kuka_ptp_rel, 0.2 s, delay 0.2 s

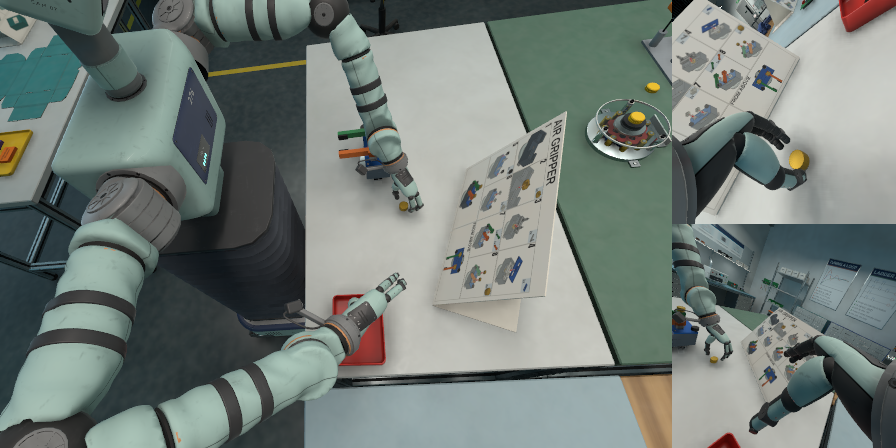R joints 109 105 -142 123 -137 -17 -108, 388 -306 1086, 14 50 -85, 88 32 34, 81, tips 13 -10 103, 18 89 104, 3 90 105. L joints 98 17 -134 79 4 -9 129, 494 -10 893, 0 0 -100, -64 77 0, 41, tips 13 -13 104, 18 -66 106, 4 -66 105. Torso joints 359. Base. Camera 381 -484 1714, -8 46 -88, 99 -4 -12

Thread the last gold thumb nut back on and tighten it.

R: PTP_REL {A1 -0.01, A2 -0.05, A3 0.09, A4 0.08, A5 0.10, A6 0.17, A7 -0.13}
L: PTP_REL {A1 -0.46, A2 0.06, A3 0.13, A4 -0.28, A5 -0.21, A6 0.01, A7 -0.17}
L: GRIP(38.2)
L: SET_thumb({thumb_x 0.2, thumb_y -2.5, thumb_z -0.2})
L: SET_index({index_x 0.4, index_y 3.5, index_z 0.6})
L: SET_middle({middle_x 0.0, middle_y 2.6, middle_z 0.0})
